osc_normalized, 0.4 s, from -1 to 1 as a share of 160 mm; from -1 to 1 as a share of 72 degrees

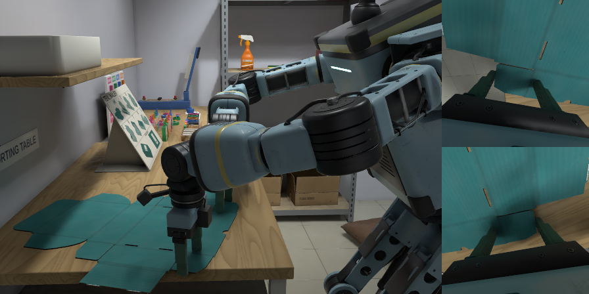R 455 4 15, 2 6 -100, -27 -96 -6, 81. L 531 289 14, -1 -6 -100, -26 -96 6, 81. Base. Camera 476 1061 439, -1 -97 -25, -100 1 -1

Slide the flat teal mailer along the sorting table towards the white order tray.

[0.000, 0.008, 0.059, 0.000, 0.000, 0.000, -0.45, -0.008, -0.012, 0.058, 0.000, 0.000, 0.000, -0.45, 0.000, 0.000, 0.000]
